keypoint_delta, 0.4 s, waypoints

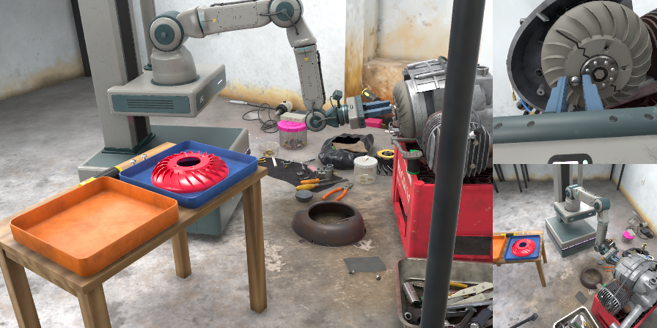R 410 545 1563, 98 -17 -14, -7 33 -94, 21. Base. Camera 952, -2 42 91, 100 6 0

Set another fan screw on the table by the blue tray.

R500499499493475477509525527 B500500500
